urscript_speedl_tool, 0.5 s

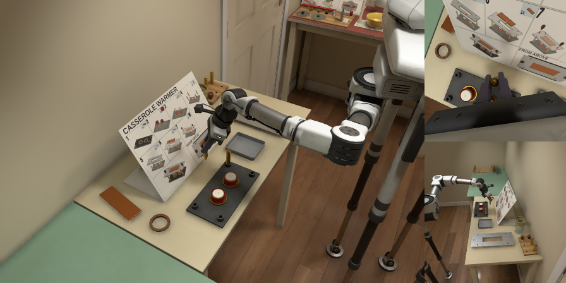R -39 869 955, -44 90 -1, -3 -1 100, 15. Base. Camera 1011, -1 66 75, 100 1 0

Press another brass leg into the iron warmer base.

speedl(in_tool([0.034, -0.253, 0.088, 0.13, 0.00, -0.26]), a=5)
rq_move(254)
set_base([0.000, 0.000, 0.000])
